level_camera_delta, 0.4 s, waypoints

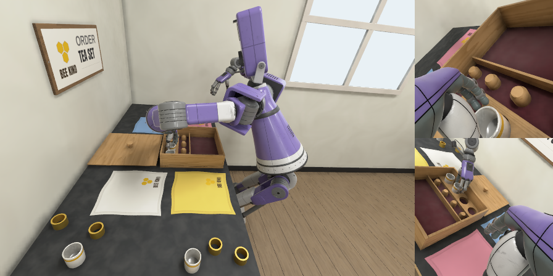R 129 366 1291, 0 100 0, -86 0 -51, 96, tips 15 -12 123, 21 106 124, 4 106 125, -13 107 122. L -148 588 930, 0 100 0, -33 0 -94, 57, tips 15 -10 124, 24 -82 125, 6 -83 125, -10 -41 65. Base. Camera 648, 5 49 87, 100 -10 0

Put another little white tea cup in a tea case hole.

Rt500500500i500500500m500500500r500500500 L500470499500500499499t500500500i500500500m500499500r500500500 B500500500
